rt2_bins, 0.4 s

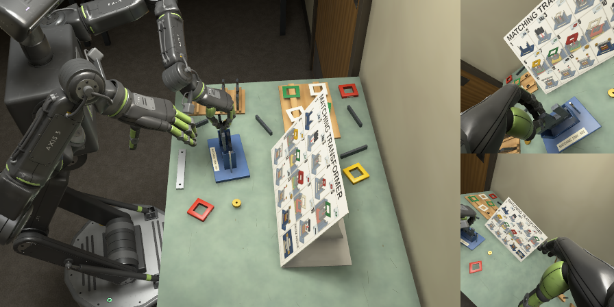R 286 -400 500, 0 0 -100, 100 0 0, 96, tips 15 -12 123, 21 106 124, 4 106 125, -13 107 122, -28 104 102. L 455 -84 167, 0 0 -100, -100 9 0, 3, tips 15 -36 124, 24 -54 125, 7 -53 125, -10 -43 56, -22 -41 51. Base. Camera 321 -1084 1234, 10 63 -77, 97 -22 -6

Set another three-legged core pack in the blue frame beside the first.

0 128 128 128 128 128 128 0 128 128 128 128 128 128 128 128 128 128 128 128 128 128 128 128 127 117 128 124 130 255 128 128 128 128 128 128 128 128 128 128 128 128 128 128 128 128 128 128
